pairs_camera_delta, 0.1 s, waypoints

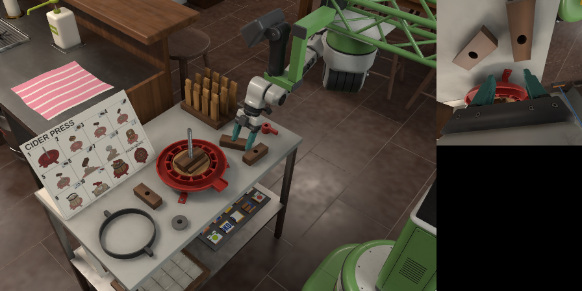R 91 -15 1584, -27 86 43, 71 48 -51, 60. Base. Camera 1172, 0 -72 -69

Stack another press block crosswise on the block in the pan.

position x=+62 y=+0 z=+25 rotation rx=-1.5 ry=-0.5 rz=+1.7 | base forward=+0 left=+0 turn_left=+0.0
